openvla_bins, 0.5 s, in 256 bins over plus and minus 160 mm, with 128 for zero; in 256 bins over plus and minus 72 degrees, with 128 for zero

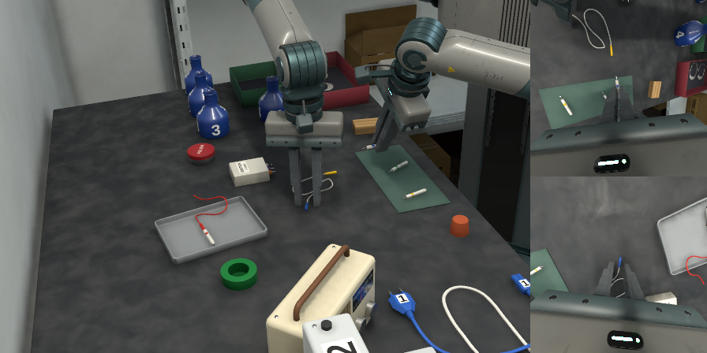R 78 38 1220, 7 85 52, -98 -3 18, 22. L 222 -65 1281, -12 56 82, -30 -81 51, 6. Camera 1488, -7 -85 -52

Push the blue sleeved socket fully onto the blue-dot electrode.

128 129 129 128 128 128 2 109 128 110 152 117 129 0
